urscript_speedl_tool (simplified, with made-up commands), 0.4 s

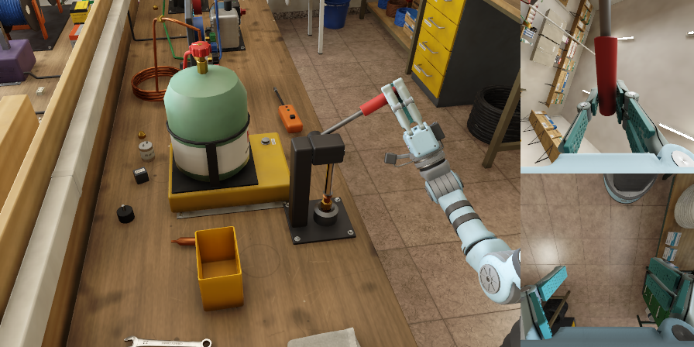R 807 576 928, 0 100 0, -99 0 -14, 120. L 278 474 826, -45 -69 58, -21 -55 -81, 25. Camera 804, -1 65 76, 100 2 0

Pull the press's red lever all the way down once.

right: speedl(in_tool([0.001, -0.002, 0.000, 0.00, 0.00, 0.00]), a=5)
right: rq_move(0)
left: speedl(in_tool([0.007, 0.036, 0.043, 0.00, 0.22, -0.19]), a=5)
left: rq_move(255)
